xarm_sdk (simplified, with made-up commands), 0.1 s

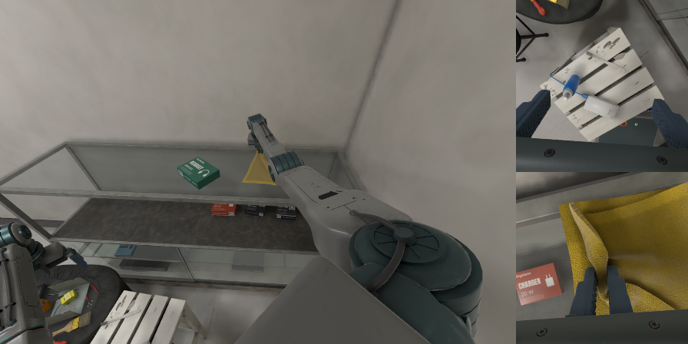R 764 -659 1063, 14 -30 -94, -81 -58 6, 11. L 724 239 991, 0 0 -100, 0 -100 0, 110. Camera 121 -59 1617, 58 -52 -62, -67 -75 0
right.set_servo_cartesian([763.6, -659.2, 1063.2, 176.2, -19.2, -53.2])
right.set_gripper_position(87)
left.set_servo_cartesian([724.3, 239.2, 990.5, -179.9, 0.1, 0.0])
left.set_gripper_position(850)

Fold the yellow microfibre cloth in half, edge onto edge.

right.set_servo_cartesian([763.6, -659.2, 1063.1, 176.2, -19.2, -53.2])
right.set_gripper_position(274)
left.set_servo_cartesian([724.3, 239.1, 990.5, -179.9, 0.0, 0.0])
